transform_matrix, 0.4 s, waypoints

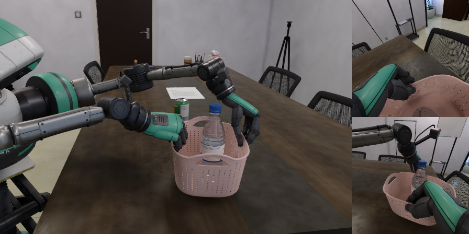R 586 268 136, -18 58 -79, 82 53 21, 0, tips 15 39 124, 19 51 126, 3 51 124, -13 50 122, -29 50 109. L 752 366 133, 12 -30 -95, -85 -53 6, 0, tips 16 -40 125, 25 -52 125, 5 -53 124, -12 -53 122, -27 -52 110. Camera 969 -314 444, -51 79 -33, 84 55 2
right matrix: -0.539 0.824 -0.176 0.586 0.618 0.528 0.583 0.268 0.573 0.205 -0.793 0.136; gripper: 0.000; thumb: 0.015 0.039 0.124; index: 0.019 0.051 0.126; middle: 0.003 0.051 0.124; ring: -0.013 0.050 0.122; little: -0.029 0.050 0.109
left matrix: 0.520 -0.845 0.122 0.752 -0.791 -0.531 -0.303 0.366 0.321 0.062 -0.945 0.133; gripper: 0.000; thumb: 0.016 -0.040 0.125; index: 0.025 -0.052 0.125; middle: 0.005 -0.053 0.124; ring: -0.012 -0.053 0.122; little: -0.027 -0.052 0.110

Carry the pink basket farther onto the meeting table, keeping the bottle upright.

right matrix: -0.535 0.827 -0.174 0.586 0.621 0.524 0.583 0.268 0.573 0.204 -0.794 0.139; thumb: 0.019 0.071 0.108; index: 0.020 0.033 0.117; middle: 0.004 0.043 0.120; ring: -0.012 0.044 0.119; little: -0.027 0.048 0.109
left matrix: 0.523 -0.843 0.125 0.751 -0.789 -0.535 -0.302 0.366 0.322 0.060 -0.945 0.138; gripper: 0.001; thumb: 0.020 -0.075 0.107; index: 0.020 -0.037 0.117; middle: 0.005 -0.047 0.121; ring: -0.012 -0.048 0.120; little: -0.027 -0.049 0.109
